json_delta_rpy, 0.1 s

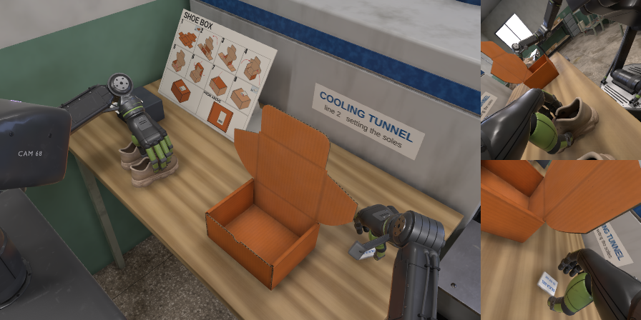R 625 -179 44, 19 -3 -98, 50 87 7, 54, tips 15 12 125, 21 81 125, 4 81 125, -12 81 121, -28 84 109. L 436 379 42, -1 -18 -98, 6 98 -18, 37, tips 16 -19 124, 21 -71 125, 4 -72 126, -12 -69 122, -28 -67 110. Base. Camera 49 -343 770, 52 52 -67, 70 -71 0

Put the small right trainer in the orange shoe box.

{"right": {"position": {"x": -0.1, "y": 0.3, "z": 0.1}, "grip": 0.55}, "left": {"position": {"x": 0.1, "y": -2.7, "z": 19.3}, "grip": 0.24}}
